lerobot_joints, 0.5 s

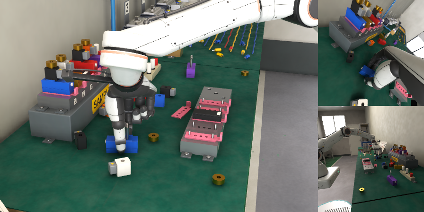R joints -40 54 51 -70 112 82, 667 338 32, 0 0 -100, 28 -96 0, 38, tips 21 37 177, 34 96 178, 9 96 178, -14 57 93, -30 55 85. Torso joints 396. Base. Camera 350 1157 517, 24 -88 -41, -96 -27 2
{"j1.pos": -39.9, "j2.pos": 53.8, "j3.pos": 51.3, "j4.pos": -69.9, "j5.pos": 111.7, "j6.pos": 81.6, "grip.pos": 28, "thumb_x.pos": 21.4, "thumb_y.pos": 36.7, "thumb_z.pos": 176.7, "index_x.pos": 34.0, "index_y.pos": 95.8, "index_z.pos": 178.3, "middle_x.pos": 8.9, "middle_y.pos": 96.1, "middle_z.pos": 178.2, "ring_x.pos": -14.0, "ring_y.pos": 57.4, "ring_z.pos": 93.4, "little_x.pos": -30.1, "little_y.pos": 55.2, "little_z.pos": 84.8, "t1.pos": 395.9, "forward.pos": 0.0, "left.pos": 0.0, "turn_left.pos": 0.0}

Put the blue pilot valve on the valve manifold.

{"j1.pos": -39.9, "j2.pos": 54.0, "j3.pos": 51.3, "j4.pos": -69.7, "j5.pos": 111.3, "j6.pos": 82.0, "grip.pos": 27, "thumb_x.pos": 21.5, "thumb_y.pos": 38.1, "thumb_z.pos": 176.7, "index_x.pos": 34.0, "index_y.pos": 93.8, "index_z.pos": 178.3, "middle_x.pos": 8.9, "middle_y.pos": 94.7, "middle_z.pos": 178.2, "ring_x.pos": -14.0, "ring_y.pos": 57.4, "ring_z.pos": 93.3, "little_x.pos": -30.1, "little_y.pos": 55.5, "little_z.pos": 84.4, "t1.pos": 395.9, "forward.pos": 0.1, "left.pos": 0.0, "turn_left.pos": 0.0}
